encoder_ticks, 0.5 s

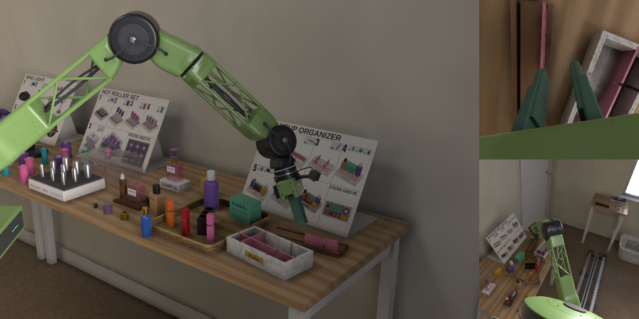R joints -2 47 87 -29 31 -141, 1035 -19 80, 31 -24 -92, -27 -95 16, 30. Torso joints 552. Base. Camera 832 -1494 745, 2 95 -31, 100 -2 0
2021,2584,3035,1721,2405,446,30,552,0,0,2048

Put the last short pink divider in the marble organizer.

2049,2668,2818,2008,2690,380,30,552,0,0,2048
